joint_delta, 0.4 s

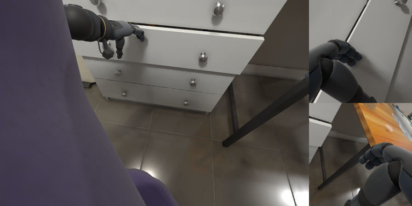R joints 93 6 -100 98 -139 85 -81, 524 45 276, 0 0 -100, 100 0 0, 83, tips 17 -11 104, 26 92 107, 7 92 107. L joints -21 44 0 105 -20 -29 59, 406 475 91, 25 24 -94, -95 -11 -28, 83, tips 17 11 104, 26 -92 106, 7 -92 106. Torso joints 192. Camera 221 58 414, 31 44 -84, 82 -57 0

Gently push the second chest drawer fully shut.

L517511495481514508499500t500500500i500500500m500494498
